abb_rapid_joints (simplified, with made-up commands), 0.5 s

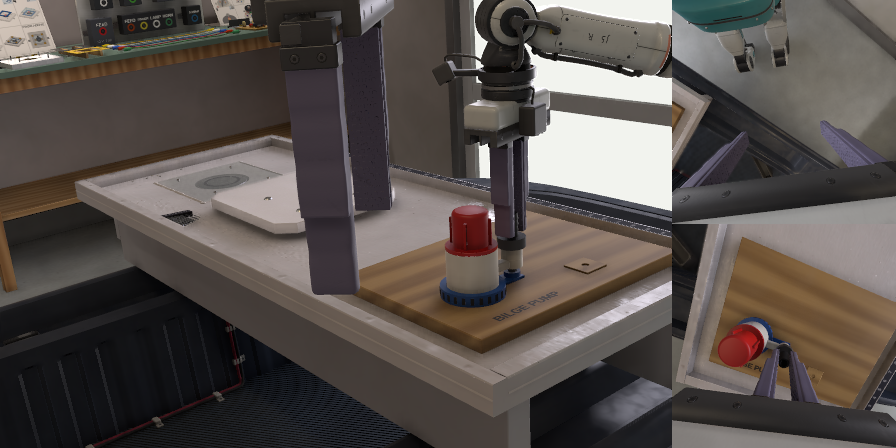R joints -21 84 36 111 -90 106 49, 338 -478 874, 0 0 -100, -51 -86 0, 18. L joints 140 24 -111 85 -46 97 -125, 425 117 1083, 0 0 -100, 0 100 0, 128. Torso joints 250. Base. Camera 332 596 1250, 20 -93 -32, -98 -18 -9
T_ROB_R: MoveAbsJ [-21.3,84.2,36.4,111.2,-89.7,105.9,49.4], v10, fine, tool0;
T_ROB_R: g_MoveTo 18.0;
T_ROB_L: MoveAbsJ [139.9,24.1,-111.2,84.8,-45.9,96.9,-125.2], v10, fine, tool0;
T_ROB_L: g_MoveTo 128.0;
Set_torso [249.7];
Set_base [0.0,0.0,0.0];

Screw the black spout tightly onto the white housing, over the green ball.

T_ROB_R: MoveAbsJ [-26.9,84.9,41.2,111.2,-89.4,104.9,110.5], v50, fine, tool0;
T_ROB_R: g_MoveTo 7.5;
T_ROB_L: MoveAbsJ [139.9,24.0,-111.2,84.7,-45.9,97.0,-125.2], v10, fine, tool0;
